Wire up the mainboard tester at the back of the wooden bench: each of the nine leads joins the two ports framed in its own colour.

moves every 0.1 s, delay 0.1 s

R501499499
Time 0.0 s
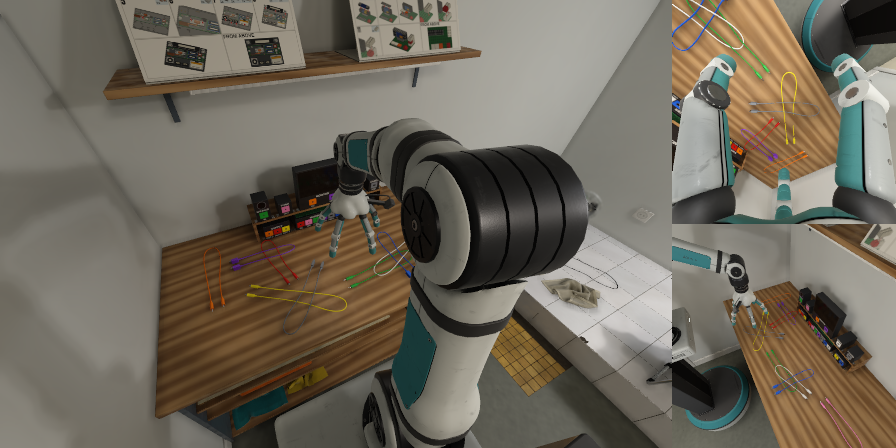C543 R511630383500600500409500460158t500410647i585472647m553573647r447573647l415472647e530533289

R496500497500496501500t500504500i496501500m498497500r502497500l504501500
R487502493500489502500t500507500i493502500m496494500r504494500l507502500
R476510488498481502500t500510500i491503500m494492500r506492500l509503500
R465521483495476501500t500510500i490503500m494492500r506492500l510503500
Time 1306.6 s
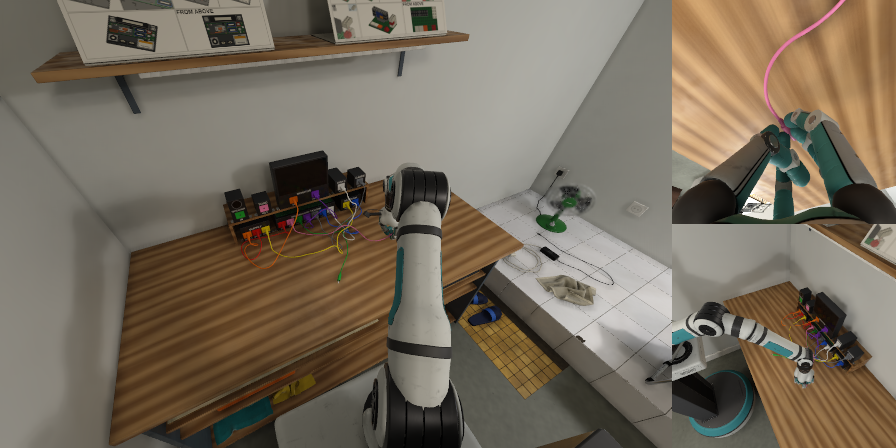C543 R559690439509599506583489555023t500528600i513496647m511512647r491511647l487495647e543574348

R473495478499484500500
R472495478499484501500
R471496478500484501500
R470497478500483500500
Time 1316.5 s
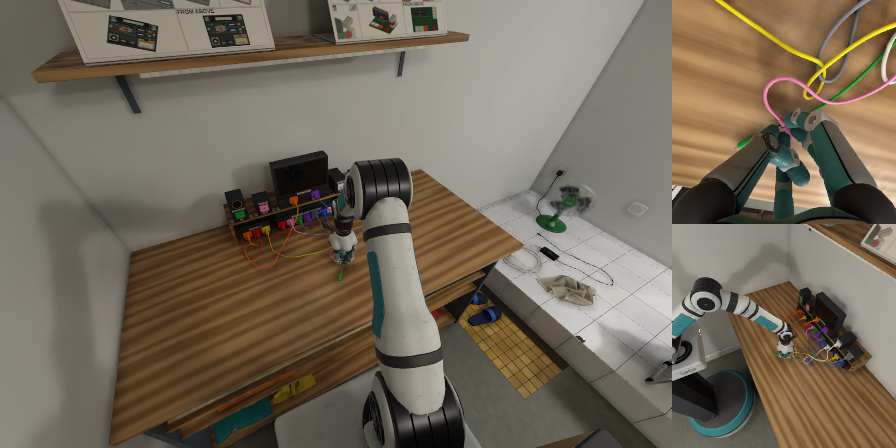C543 R510699414500600500599500485023t500528600i513496647m511512647r491511647l487495647e522565342

R503501498500512500500
R502500498500507500500
hold
hold
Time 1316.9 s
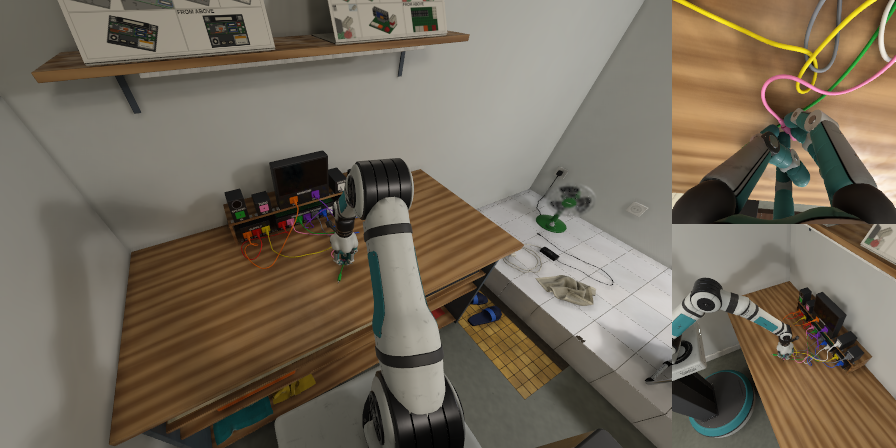C543 R511700414500600500595500469023t500528600i513496647m511512647r491511647l487495647e523565342

R501500499501500502500
R502500499502500505500
R502499499502501505500
R502499499502501504500
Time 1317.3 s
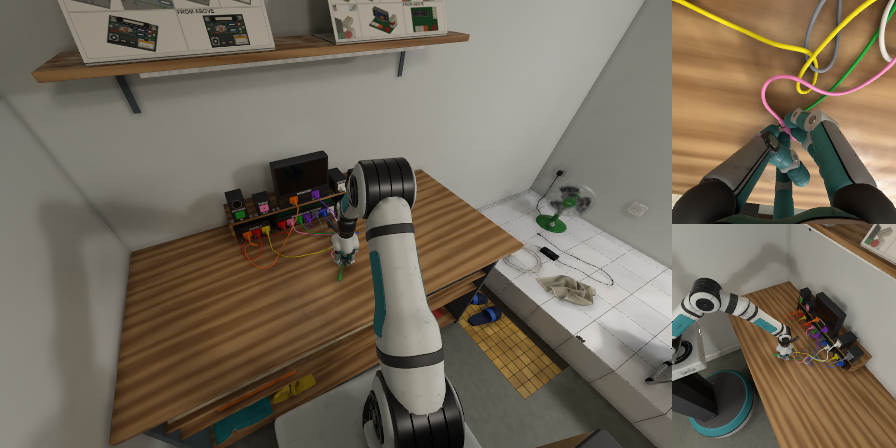C542 R506697418496600501595504469023t500528600i513496647m511512647r491511647l487495647e519561347

R502500499501500503500
hold
hold
hold
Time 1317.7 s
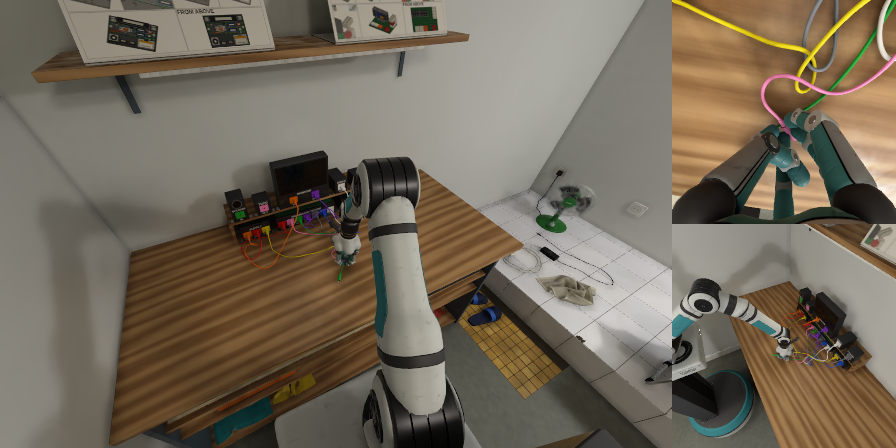C543 R511701413492600503595508469023t500528600i513496647m511512647r491511647l487495647e525564342

Ri502499500m503504500r497504500l498500500
R500499499
Rm503504500
Rm503504500r497504500
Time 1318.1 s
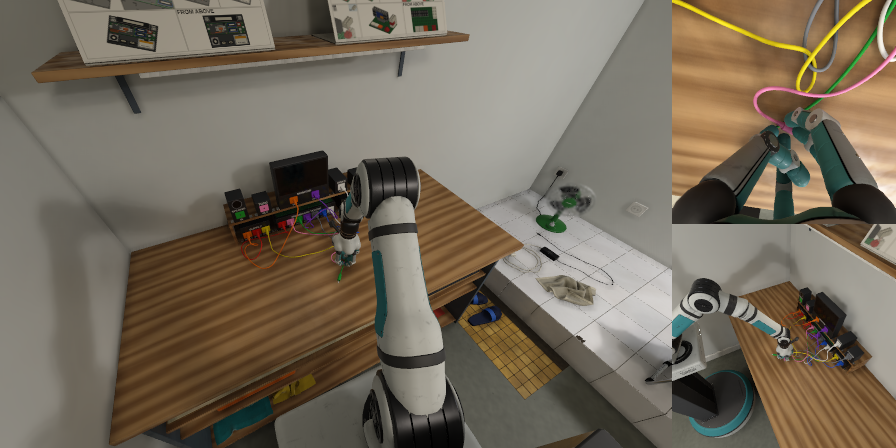C543 R511701413492600503595508469027t500528600i514495647m512514647r490514647l486495647e525564342

Rm502504500r497504500
Rt500500499m501503500r497504500
Rm500503500r498503500
hold
